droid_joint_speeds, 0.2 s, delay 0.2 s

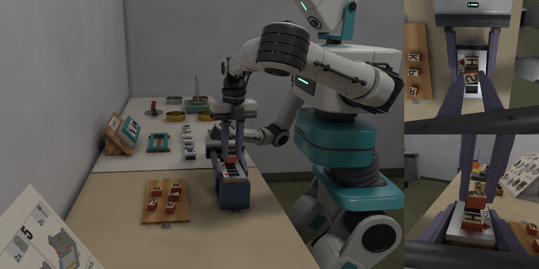R joints 14 13 -31 99 -88 66 -70, 364 107 88, -10 98 -16, 99 10 1, 70. L joints 112 30 -108 117 -75 76 7, 366 90 139, 0 0 -100, -97 -26 0, 29. Torso joints 321. Base. Camera 456 997 505, 0 -95 -31, -100 0 0

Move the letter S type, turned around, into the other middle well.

[0.00, 0.00, 0.00, -0.01, 0.00, 0.00, -0.01, 0.61, 0.11, -0.01, -0.10, -0.03, 0.12, -0.07, 1.55, 0.89, 0.002, 0.000, 0.000, 0.00]
